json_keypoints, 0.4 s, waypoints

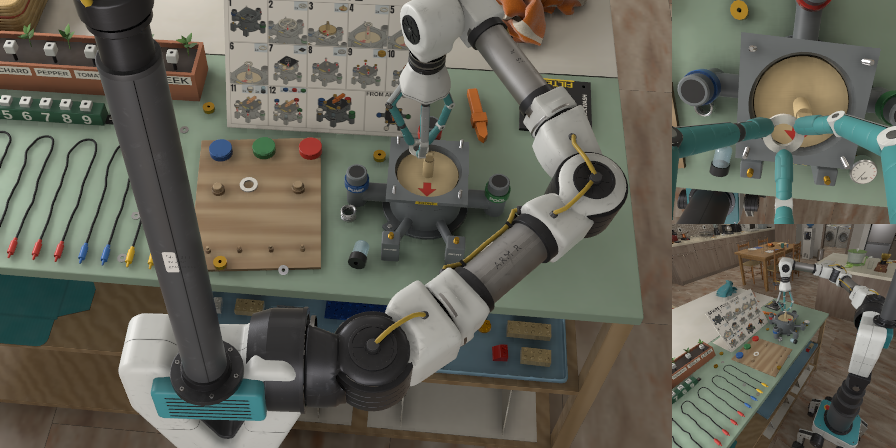R 576 -286 189, 0 0 -100, -46 -89 0, 22, tips 0 -17 198, 15 8 199, -16 9 199. Base. Camera -456 -204 1411, 57 4 -82, 4 -100 -2
{"arm": {"points": [575.4, -286.2, 309.4, 585.2, -267.2, 189.5, 566.0, -304.3, 189.3], "thumb": [0.0, -16.6, 198.4], "index": [14.8, 8.0, 199.0], "middle": [-16.0, 9.3, 198.7]}, "base": [0.0, 0.0, 0.000]}

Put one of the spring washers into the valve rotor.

{"arm": {"points": [577.2, -307.7, 295.4, 584.2, -296.1, 175.4, 571.6, -319.9, 175.4], "thumb": [0.0, -10.6, 196.5], "index": [5.8, 3.0, 195.7], "middle": [-8.0, 4.3, 195.6]}, "base": [0.0, -0.2, 0.000]}
